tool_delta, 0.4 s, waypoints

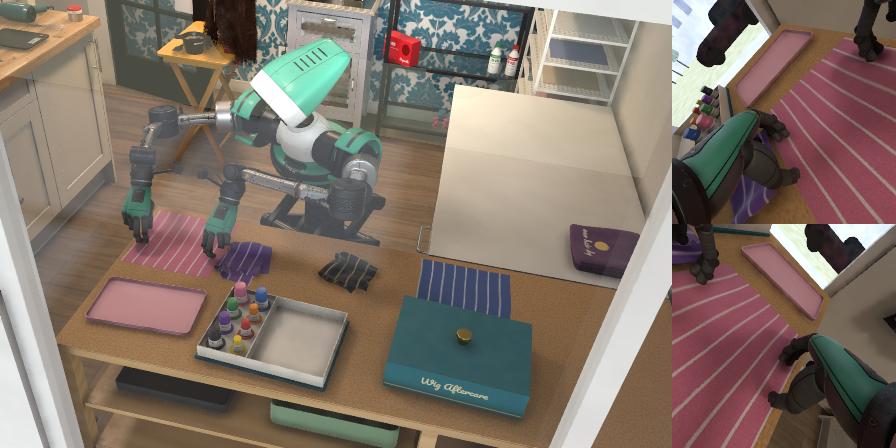R -472 1174 1516, 1 100 4, -4 4 -100, 50, tips 15 14 124, 24 79 125, 6 79 125, -10 40 66, -21 39 60. L -261 1173 1466, 1 100 6, 38 -6 92, 50, tips 15 -14 125, 24 -79 125, 6 -79 125, -10 -40 66, -21 -39 60. Base. Camera 1993, 4 59 81, 100 -7 0

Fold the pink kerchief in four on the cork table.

R499500503500500500501t500500500i500500500m500500500r500500500l501500499 L501500504500500500499t500500500i500501501m500500500r500500499l500500499 B500500500
